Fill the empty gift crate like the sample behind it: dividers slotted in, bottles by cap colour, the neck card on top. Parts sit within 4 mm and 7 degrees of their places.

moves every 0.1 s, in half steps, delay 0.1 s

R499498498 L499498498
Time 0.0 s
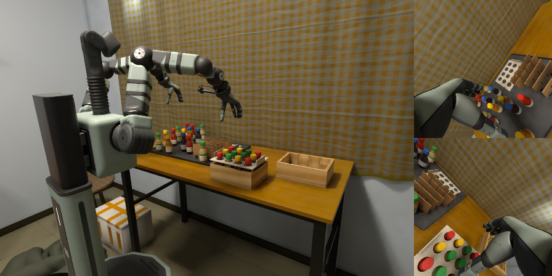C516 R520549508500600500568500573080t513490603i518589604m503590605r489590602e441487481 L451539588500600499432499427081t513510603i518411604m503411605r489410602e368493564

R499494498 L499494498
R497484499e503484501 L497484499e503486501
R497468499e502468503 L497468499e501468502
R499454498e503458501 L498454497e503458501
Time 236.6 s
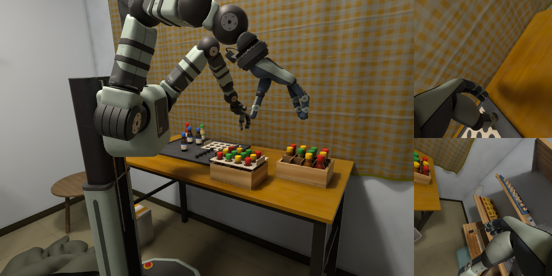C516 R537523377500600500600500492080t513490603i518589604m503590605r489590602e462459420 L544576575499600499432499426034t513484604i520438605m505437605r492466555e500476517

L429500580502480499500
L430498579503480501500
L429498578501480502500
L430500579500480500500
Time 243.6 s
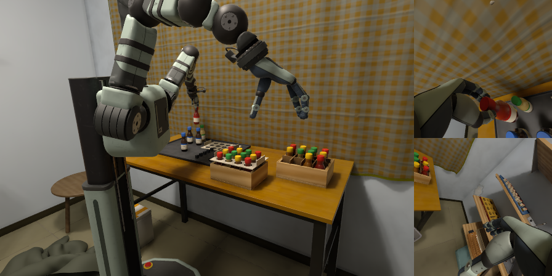C516 R537523378500600500600500492080t513490603i518589604m503590605r489590602e463459420 L479558645499600501487501401020t512478604i520445606m505446605r492464547e480477556

L559490413500522500500
L560490412500522500500e534478434
L560492412500522500500e531482434
L559492413500522500500e524484433
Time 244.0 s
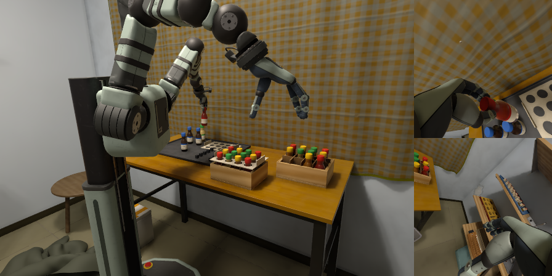C516 R537522378500600500600500492080t513490603i518589604m503590605r489590602e463459420 L493556626499600500471500404020t512478604i520445606m505446605r492464547e487471541

L559492413499522498500e519488433
L560490415499522498500e517490433
L559490413498522501500e513492430
L560490412498522501500
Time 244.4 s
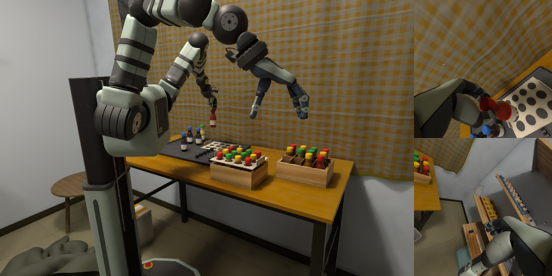C516 R537523378500600500600500492080t513490603i518589604m503590605r489590602e462459420 L507555607500600500455500411020t512478604i520445606m505446605r492464547e490469526

L560492412500522500500
L560492415500522500500
L560490415500522500500
L560490415499522498500
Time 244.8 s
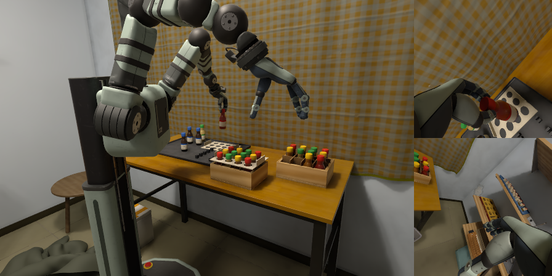C516 R537523378500600500600500492080t513490603i518589604m503590605r489590602e462459420 L521554588499600500440500420020t512478604i520445606m505446605r492464547e491468510

L559492413499524498500
L560492415500524500500
L560492415500522500500
L561492414499522498500e483498462
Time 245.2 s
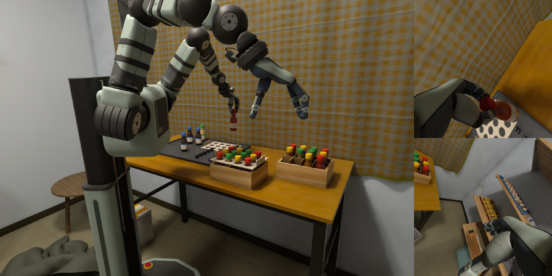C516 R537523378500600500600500492080t513490603i518589604m503590605r489590602e462459420 L535552569500600501427500432020t512478604i520445606m505446605r492464547e490470497

L561490414499522498500e469484483
L560490415500522500500e467480496
L558490416500522500500e475484505
L561490417499522498500e484488509
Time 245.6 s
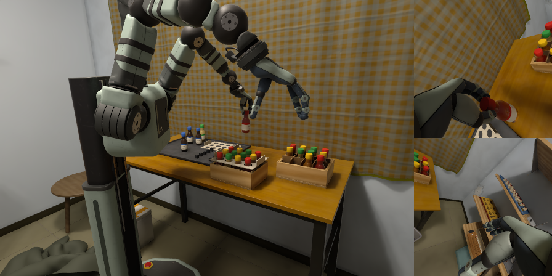C516 R537523377500600500600500492080t513490603i518589604m503590605r489590602e462459420 L549551549500600500416500445020t512478604i520445606m505446605r492464547e484466494

L562492416499522498500e494494510
L561492414500522500500e502500508
L560492415500524500500e509504508
L560492415499524498500e518508508
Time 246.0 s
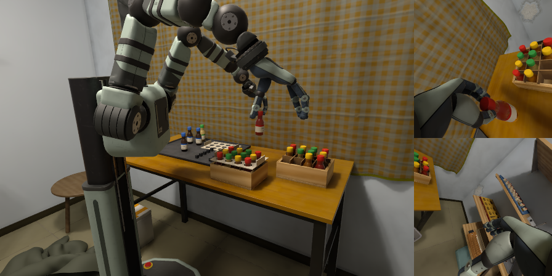C516 R537523377500600500600500492080t513490603i518589604m503590605r489590602e462459420 L563550530500600500408500460020t512478604i520445606m505446605r492464547e483466496

L560492415499522498500e524510509
L560492415500522500500e529518502
L556498421500520500500
L544518436499518498500e537528497
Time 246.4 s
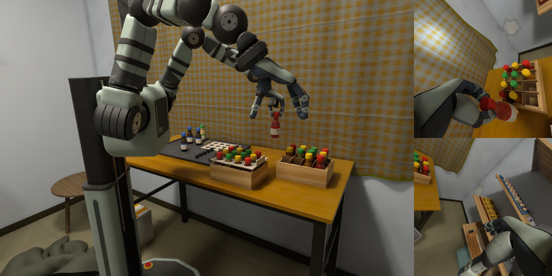C516 R537523377500600500600500492080t513490603i518589604m503590605r489590602e462459420 L576549511500600500403500477020t512478604i520445606m505446605r492464547e489469496

L530534455499512498500e537524509
L513538479499506498500
L501532495
L498516501
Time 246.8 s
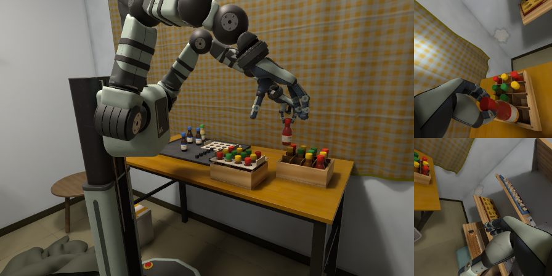C516 R537523377500600501600500492080t513490603i518589604m503590605r489590602e462459420 L582556503500600500401500484020t512478604i520445606m505446605r492464547e494473496

L498502501
hold
hold
hold
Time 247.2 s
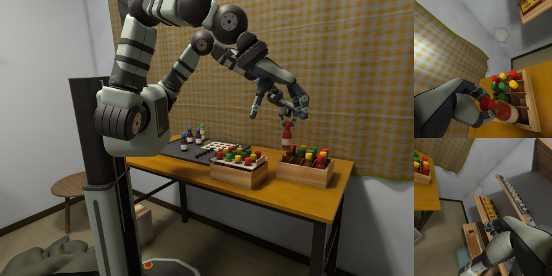C516 R537523377500600501600500492080t513490603i518589604m503590605r489590602e462459420 L583557503500600500401500484020t512478604i520445606m505446605r492464547e495474496

hold
hold
hold
hold
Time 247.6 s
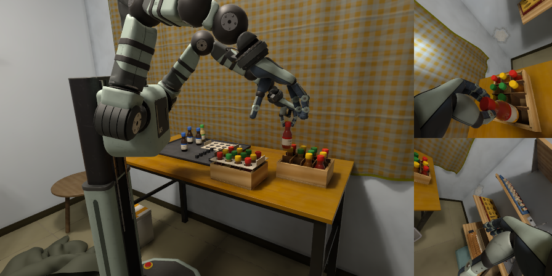C516 R537523377500600501600500492080t513490603i518589604m503590605r489590602e462459420 L583557503500600500401500484020t512478604i520445606m505446605r492464547e495474496

L497498502
L498498504
hold
hold
L498516501498498501500
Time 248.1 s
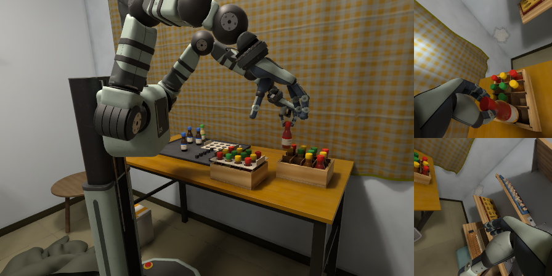C516 R537523377500600501600500492080t513490603i518589604m503590605r489590602e462459420 L583557503500600500401500484020t512478604i520445606m505446605r492464547e495474497

L498536501496498500500
L498544501
L498544501
L498540501
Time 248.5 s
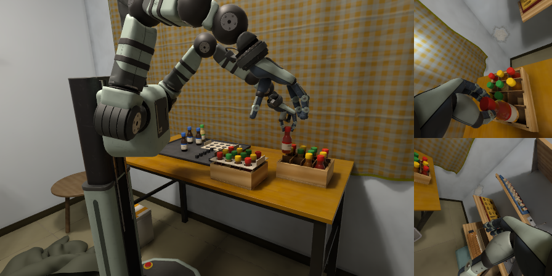C516 R537523377500600501600500492080t513490603i518589604m503590605r489590602e462459420 L583565503500600498401500483020t512478604i520445606m505446605r492464547e499477497

L497534499
L497530499t501488497i499509497
L498526501
L498516501
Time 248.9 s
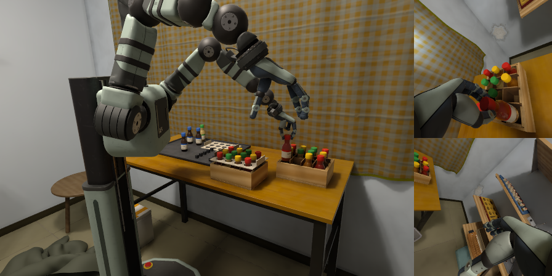C516 R537523377500600501600500492080t513490603i518589604m503590605r489590602e462459420 L583574503500600498401500483020t512478604i520445606m505446605r492464547e502481497

L498504501
hold
hold
hold
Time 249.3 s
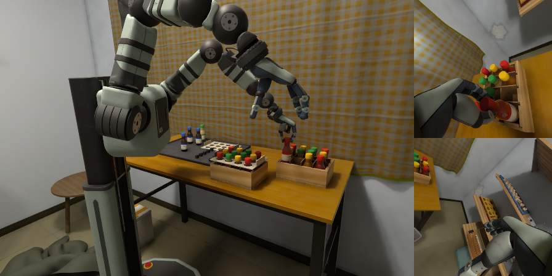C516 R537523377500600501600500492080t513490603i518589604m503590605r489590602e462459420 L583575503500600498401500483020t512479604i520445605m505446605r492464547e503481497

L497516499
L497536499
L500548500497500499500
L500550500
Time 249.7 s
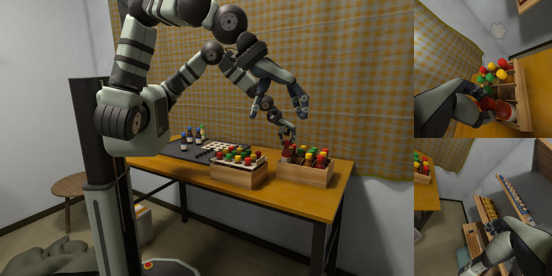C516 R537523377500600500600500492080t513490603i518589604m503590605r489590602e462459420 L583581503500600498401500483020t512479604i520445605m505446605r492464547e506485497

L497540499
L496528500t501490498i499506498m501504499
L497514499t500497500i499502500m500501500
L498504501t500501500i500499500m499500500
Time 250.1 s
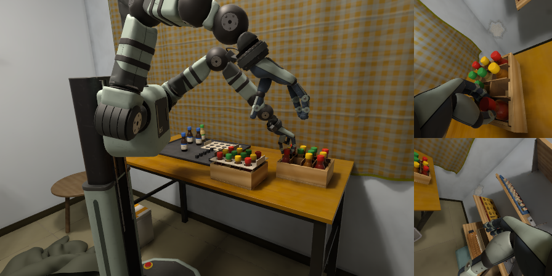C516 R537523377500600501600500492080t513490603i518589604m503590605r489590602e462459420 L583589503500600497401500483021t512479604i520445605m505446606r492464547e509490497

Lm499499500
Li500499500
L498500501t500501500i500499500m500499500
Lt500503500i500497500m500497500
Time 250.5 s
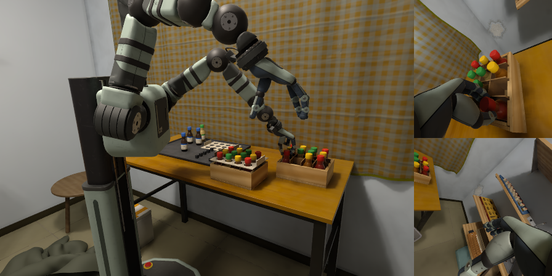C516 R537523377500600500600500492080t513490603i518589604m503590605r489590602e462459420 L583589503500600497401500483024t512481604i520443606m504445606r492464547e509490497

Lt500506500i500493500m500493500r500501502
Lt501504500i500495500m501494500r500501504
Lt501501500r500502505
L497496499r500501505
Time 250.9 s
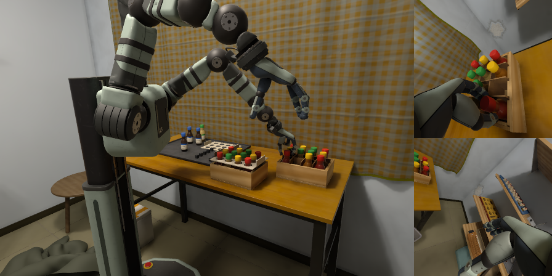C516 R537523377500600501600500492080t513490603i518589604m503590605r489590602e462459420 L583590503500600497401500483034t513485605i521438606m505438606r492466551e509490497

L497482499r500500504
L497468502i499500500r500500503
L487460514500498500500
L478460531500494500500
